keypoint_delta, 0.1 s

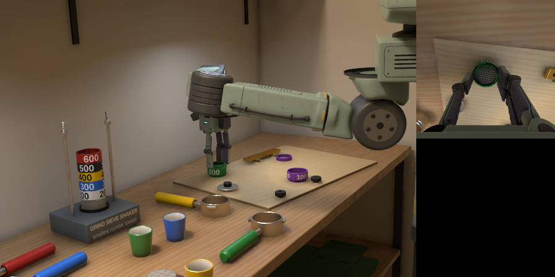R 3 455 1641, 0 100 -1, 64 1 77, 49. Base. Camera 509, -1 23 97, 100 5 0

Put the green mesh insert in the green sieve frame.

R500500500488500485512500515 B500500500
